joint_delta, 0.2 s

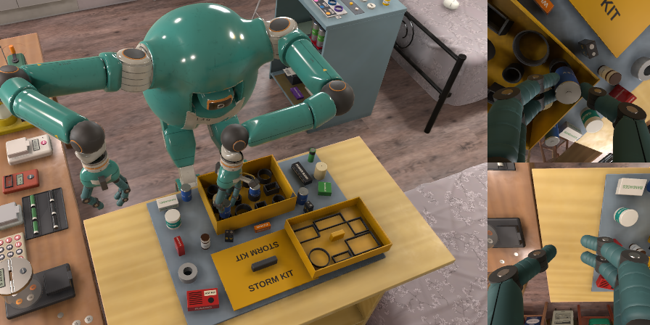R joints 127 109 -85 116 107 -92 -59, 427 -393 911, 2 1 -100, -5 100 0, 29, tips 0 -24 146, 12 23 146, -12 23 146. L joints 122 33 -81 99 -95 76 43, 470 -93 804, 13 -16 -98, 63 -75 21, 22, tips 0 20 145, 12 -19 147, -12 -19 147. Torso joints 335. Base. Camera 1184 -361 1893, -59 26 -76, 37 93 3

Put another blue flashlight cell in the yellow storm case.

R500500500500500500500501t500500500i500501501m500501501 L497487498473517511482485t500485495i500511496m500514495
